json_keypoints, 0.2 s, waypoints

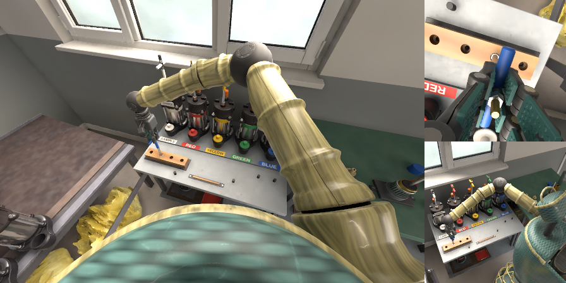R 660 336 201, -1 0 -100, 26 97 0, 12. Base. Camera 127 2 821, 64 2 -77, 3 -100 0
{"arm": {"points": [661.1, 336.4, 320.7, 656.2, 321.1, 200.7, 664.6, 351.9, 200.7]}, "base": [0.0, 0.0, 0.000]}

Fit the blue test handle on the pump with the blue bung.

{"arm": {"points": [660.8, 337.3, 367.1, 656.7, 323.6, 247.2, 663.9, 349.6, 247.0]}, "base": [0.1, 0.0, 0.000]}
